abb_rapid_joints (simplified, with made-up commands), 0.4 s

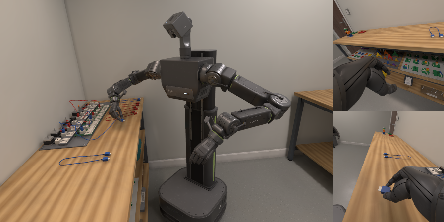R joints -48 68 34 128 95 -48 6, 350 -282 67, -16 48 -86, 95 31 -1, 5, tips 8 29 105, 13 54 106, 6 37 55, -9 36 49, -18 34 45. L joints -21 66 11 122 72 -47 32, 425 298 50, -1 -48 -88, -100 0 1, 17, tips 12 -19 104, 13 -60 105, 5 -36 62, -8 -34 56, -18 -33 50. Torso joints 686. Base. Camera 993 679 526, -69 -63 -36, -65 76 -6
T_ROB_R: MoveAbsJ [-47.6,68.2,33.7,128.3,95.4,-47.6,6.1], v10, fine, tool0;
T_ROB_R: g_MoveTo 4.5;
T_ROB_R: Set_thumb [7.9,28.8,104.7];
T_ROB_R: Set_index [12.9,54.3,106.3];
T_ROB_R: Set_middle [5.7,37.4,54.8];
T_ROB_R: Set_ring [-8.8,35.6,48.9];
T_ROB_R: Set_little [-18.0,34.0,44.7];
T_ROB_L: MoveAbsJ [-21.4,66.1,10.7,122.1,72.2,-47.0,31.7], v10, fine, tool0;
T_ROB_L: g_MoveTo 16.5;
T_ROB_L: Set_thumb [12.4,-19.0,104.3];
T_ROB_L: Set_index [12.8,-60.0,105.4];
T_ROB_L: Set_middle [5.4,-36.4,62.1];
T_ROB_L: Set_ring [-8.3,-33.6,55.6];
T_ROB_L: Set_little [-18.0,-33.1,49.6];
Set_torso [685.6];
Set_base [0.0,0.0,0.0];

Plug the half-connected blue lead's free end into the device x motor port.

T_ROB_R: MoveAbsJ [-46.4,67.3,20.9,126.6,94.1,-39.5,5.9], v150, fine, tool0;
T_ROB_R: g_MoveTo 0.0;
T_ROB_R: Set_thumb [9.7,38.7,101.7];
T_ROB_R: Set_index [14.0,45.0,104.0];
T_ROB_R: Set_middle [5.7,37.4,54.4];
T_ROB_R: Set_ring [-8.9,35.8,47.9];
T_ROB_R: Set_little [-17.9,34.5,44.4];
T_ROB_L: g_MoveTo 16.8;
T_ROB_L: Set_thumb [12.2,-19.1,104.8];
T_ROB_L: Set_index [12.7,-60.0,105.4];
T_ROB_L: Set_middle [5.3,-36.0,62.5];
T_ROB_L: Set_ring [-8.3,-33.6,55.9];
T_ROB_L: Set_little [-17.8,-33.1,49.5];
Set_base [0.0,-0.1,0.0];
